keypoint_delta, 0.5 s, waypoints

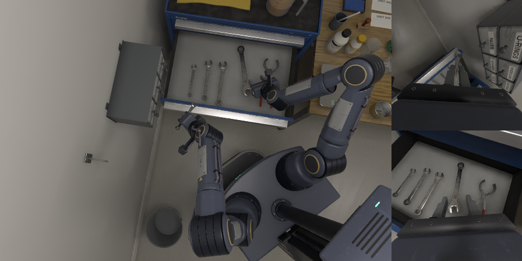R 266 1203 420, -20 76 62, 94 -3 34, 44. L -53 1046 200, -40 83 39, -60 -55 58, 10. Camera 1352, -1 99 15, 100 1 0

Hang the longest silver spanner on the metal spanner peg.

R466581551525501517532505491 L463411419475496472445479471
